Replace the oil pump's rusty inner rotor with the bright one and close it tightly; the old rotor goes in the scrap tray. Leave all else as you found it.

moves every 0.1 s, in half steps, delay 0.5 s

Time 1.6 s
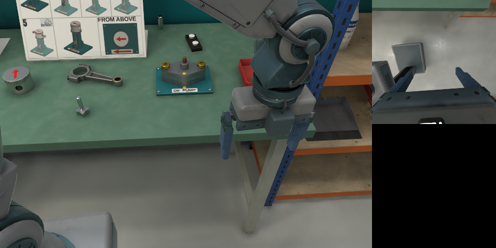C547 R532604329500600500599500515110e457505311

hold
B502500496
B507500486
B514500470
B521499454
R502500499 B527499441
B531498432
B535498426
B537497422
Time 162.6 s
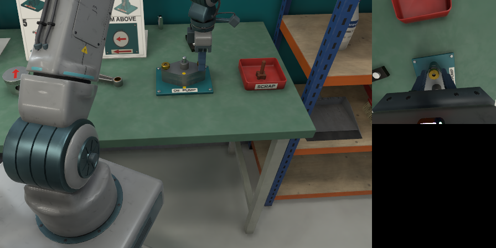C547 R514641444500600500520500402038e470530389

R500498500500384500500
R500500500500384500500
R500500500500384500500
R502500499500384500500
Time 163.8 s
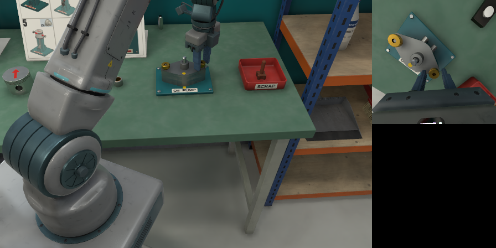C547 R514641444500600500544500590038e491530378

R500500500501384502500
R500500500500384500500
R500500500500408500500
R500500500500452500500
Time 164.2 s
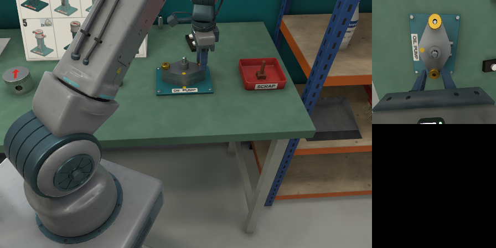C547 R514641444500600500464500593038e498532374

R500500500500486500500
hold
R500500500500500500462
hold
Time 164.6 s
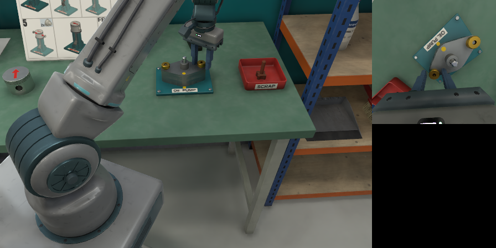C547 R514641444500600500407501538038e505536371

hold
hold
R500500500500526500500
R500500500500570500500
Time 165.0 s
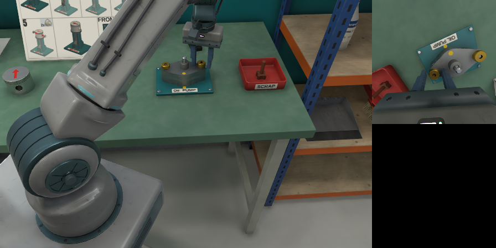C547 R514641444501600500403501526037e506536371

R500500500500604500500
R502502499500616500500
R502502499500616500500
R502502499500616500500
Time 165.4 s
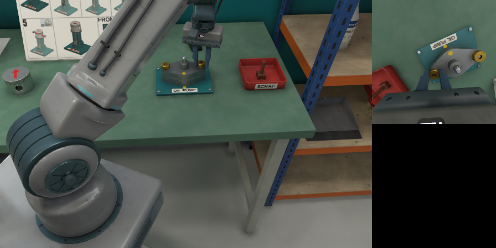C547 R514641444500600500404500527025e506536371

R502502499500616500500
R502502499500618500500
R502502499500618500500
R501502497500616500500
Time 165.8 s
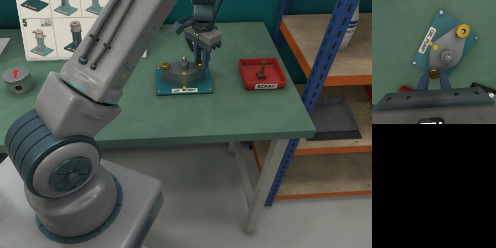C547 R514641444500600500453500589025e499532374

R501502497500616500500
R501502497500618500500
R501502497498618501500
R501502497498616501500
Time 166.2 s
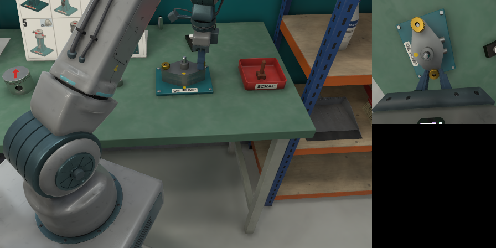C547 R514641444500600500534500594025e492530378

R501502497498616501500
R501502497498616501500
R501502497498616501500
R501502497498618501500
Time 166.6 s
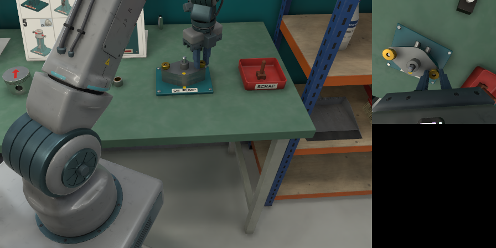C547 R514641444500600501588500548025e486529380

R501502497500618500500
R501502497500616500500
R499502498500616500500
R499502498500616500500
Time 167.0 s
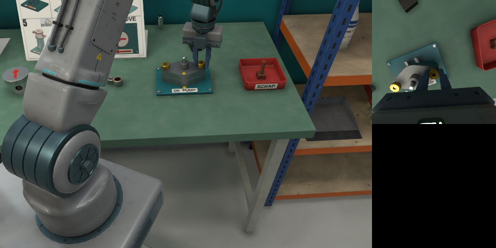C547 R514641444500600500591500459025e478529385

R499502498500618500500
R499502498500616500500e458514524
R499502498500616500500
R499502498500616500500
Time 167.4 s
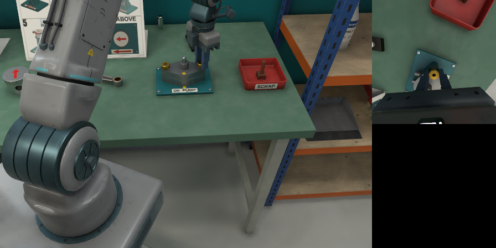C547 R514642444500600500531500405025e470530389

R500502500500618500500
R500502500500618500500
R500502500500616500500
R500502500500616500500
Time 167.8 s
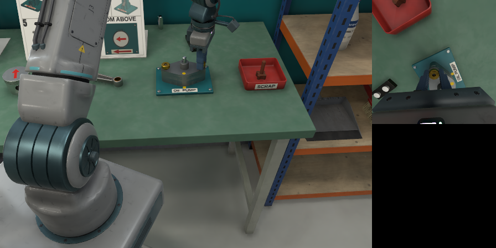C547 R513642444500600500451500413025e462533393

R500502500500616500500
R500502500500616500500
R500502500500592500500
R500500500500548500500
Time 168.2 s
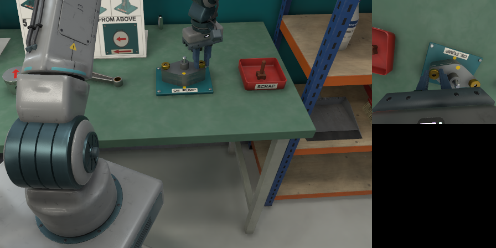C547 R513642444500600500403500477025e455536397

R500500500499514498500
hold
hold
R500500500500500500514
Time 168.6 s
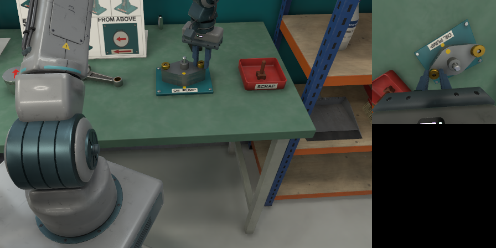C547 R513642444500600500414500551025e449541400

R500500500500500500513
hold
hold
R502500499499476498500
R502502499500432500500
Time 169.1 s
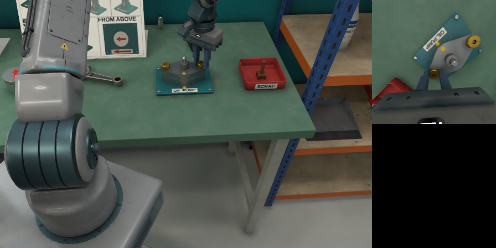C547 R513642444500600500418500557025e449541401

R500500500498396501500
R502500499498384501500
R500498500500384500500
R501500497500384500500
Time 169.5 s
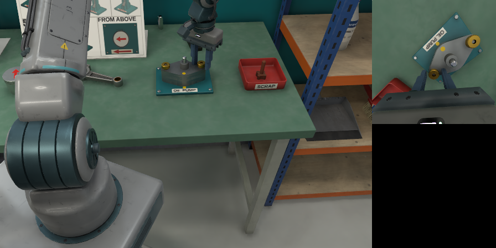C547 R513642444500600500417500556038e449541400

R500500500500382500500
R500500500500382500500
R500500500498384501500
R500500500498384501500e531490485
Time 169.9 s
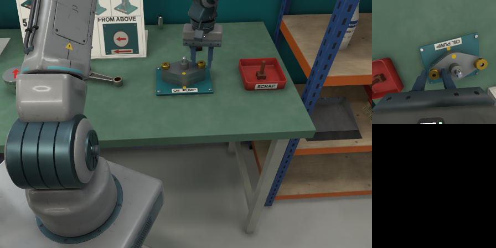C547 R513642444500600500401500489038e456536397

R500500500501384502500
R500500500501384502500
R501498497500384500500
R500500500500382500500
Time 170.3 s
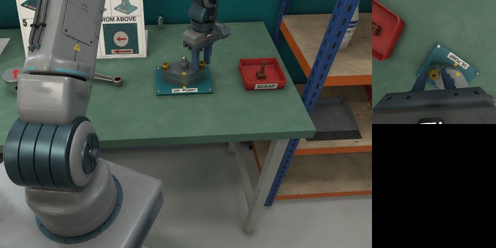C547 R513642444501600500434500425038e461533394

R498500501500382500500
R500500500500384500500
R500498500500384500500
R500500500500384500500
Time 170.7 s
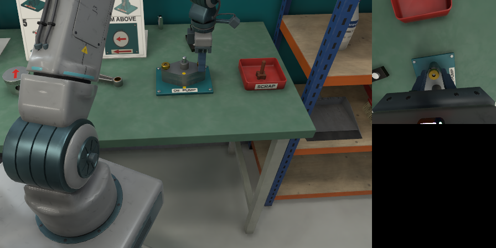C547 R514642444500600500509500400038e468531390

R500500500500384500500
R500500500500384500500
R500500500500384500500
R500500500500384500500
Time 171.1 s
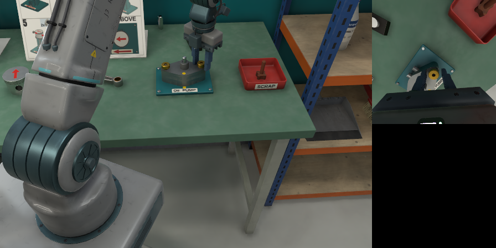C547 R514642444500600500586500448038e477529385

R500500500500384500500
R500500500500382500500
R500500500500382500500e529506485
R499500498500384500500
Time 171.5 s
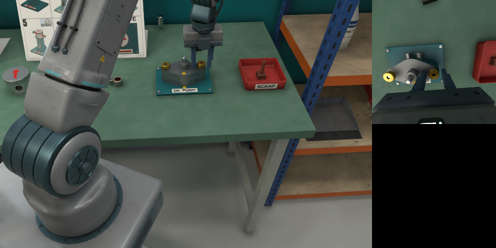C547 R514642444500600500596500528038e485529381

R499500498500384500500
R502500499500384500500
R502500499502384499500
R500500500502384499500
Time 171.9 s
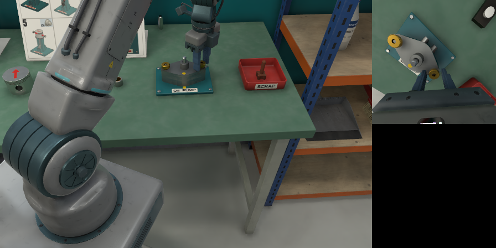C547 R514642444500600500544500590038e492530378

R498500501500384500500
R500500500500382500500
R500500500500408500500
R500500500500452500500
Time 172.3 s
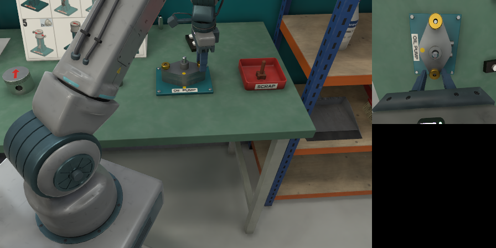C547 R514642444500600499464501593038e498532374

hold
hold
R499500498501500502462
hold
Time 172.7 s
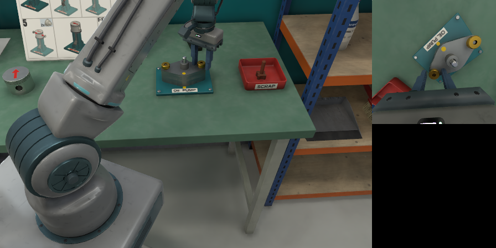C547 R514642444501600500407501537038e505536371

hold
R502500499500502500500
R502500499500526500500
R502500499500570500500
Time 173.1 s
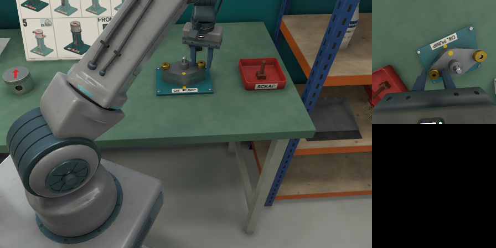C547 R514642444500600500403501526038e506536371

R500500500500604500500
R500500500498616501500
R502500499498616501500
R502500499500616500500
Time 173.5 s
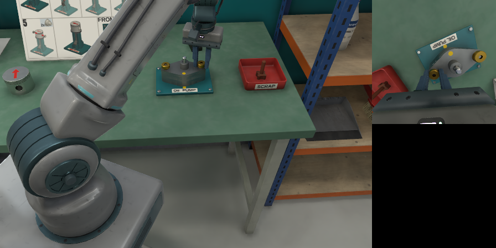C547 R514642444500600500404500527025e505536371

R502500499500616500500
R502500499500618500500
R502500499498618501500
R501500497498616501500
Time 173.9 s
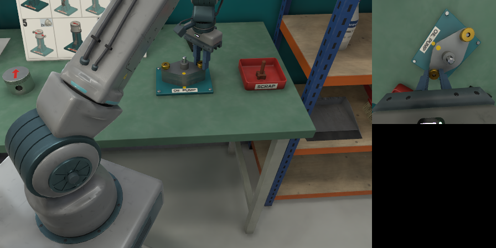C547 R514642444500600500445500583025e499533374

R501500497498616501500
R501500497497616499500
R501500497497618499500
R501500497498618501500
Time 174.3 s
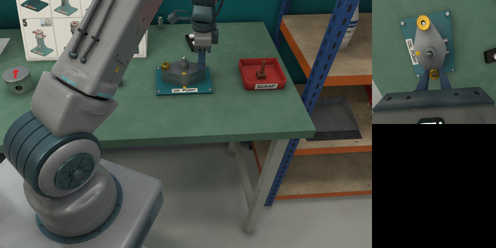C547 R513642444500600500524500597025e492530378

R501500497498616501500
R501500497498616501500
R501500497498616501500
R501500497500618500500
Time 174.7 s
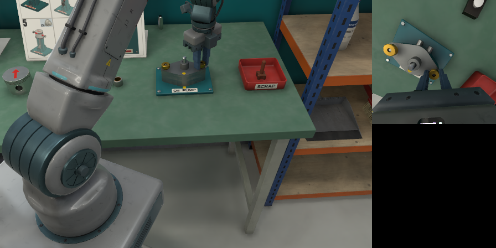C547 R514642444500600500587500549025e484529382

R501500497500618500500
R501500497500616500500
R499498498500616500500
R499498498500616500500
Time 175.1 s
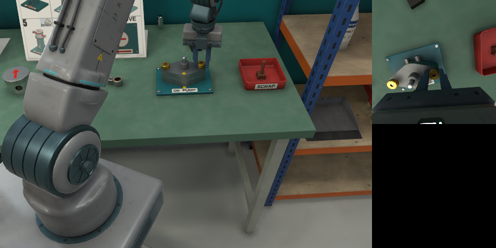C547 R514642444500600500595500468025e477529385

R499498498500616500500
R499498498500616500500
R499498498500618500500
R499498498500618500500
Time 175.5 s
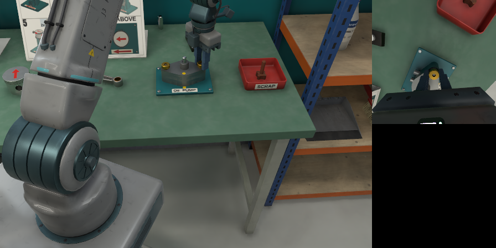C547 R514642444500600500541500409025e470530389

R500498500500616500500
R500498500500616500500e457520522
R500498500499616498500
R498498501499618498500
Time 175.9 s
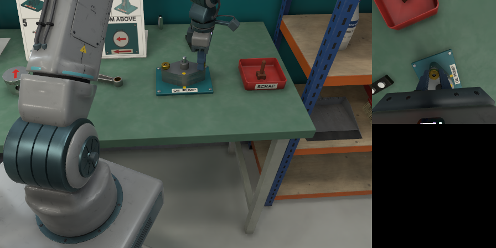C547 R514642444500600500460500408025e463533393

R500498500501618497500
R500498500502620499500
R500498500502596499500
R500500500500550500500
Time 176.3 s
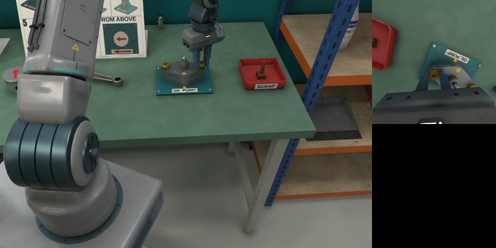C547 R513642444499600500406499467024e455537397

hold
hold
hold
hold
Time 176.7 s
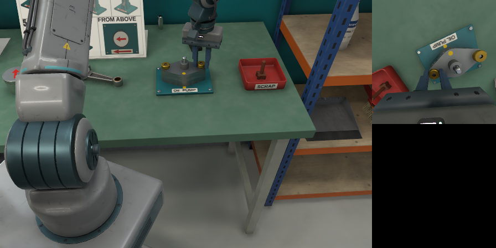C547 R513642444500600500411500546025e449541401

hold
R501500497
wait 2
R501500497500502500517
hold
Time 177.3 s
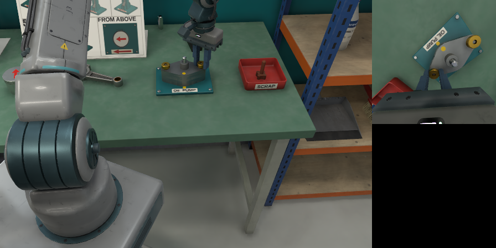C547 R513642444500600500417500556025e449541401

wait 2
R500492500500496500500
R500476500500486500500
R500454500500478500500
R500438500500472500500
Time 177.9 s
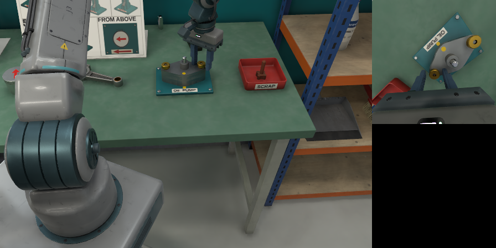C547 R513642444500600500417500556042e449541401

R499428498500468500504
R497422492498464501500
R489420483498464501510
R483420472500466500500
R478424461500466500511
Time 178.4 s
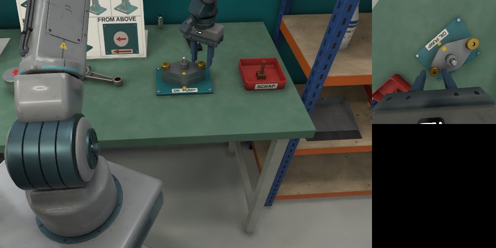C547 R513636444500600500412500547042e449537397

R477430453500468500500
R477444455498474501505
R483458464498482501500
R488474479498488501500
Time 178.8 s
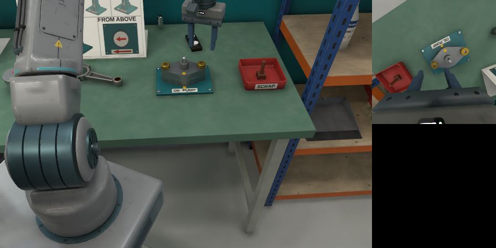C547 R512620442500600500403500524054e448527389

R495490491
hold
hold
R500500500
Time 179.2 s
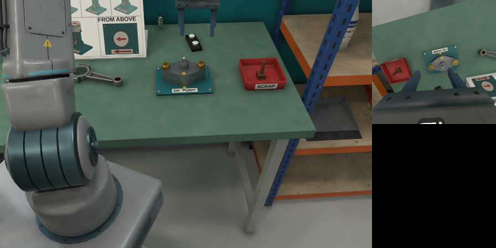C547 R508607433500600500400500504070e445517377

hold
hold
hold
hold
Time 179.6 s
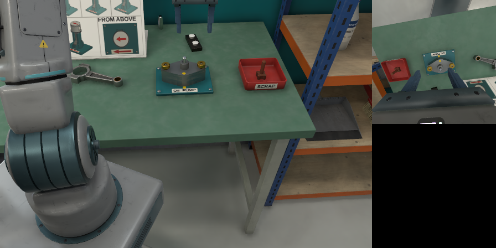C547 R507605431500600500400500500070e445516375

hold
hold
hold
hold
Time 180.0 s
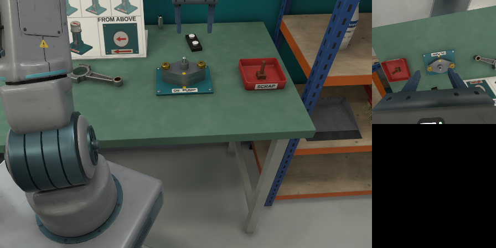C547 R506605431500600500400500500070e445516375

hold
hold
hold
hold
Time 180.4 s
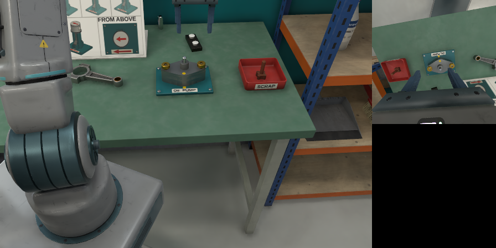C547 R506605431500600500400500500070e445516375

done
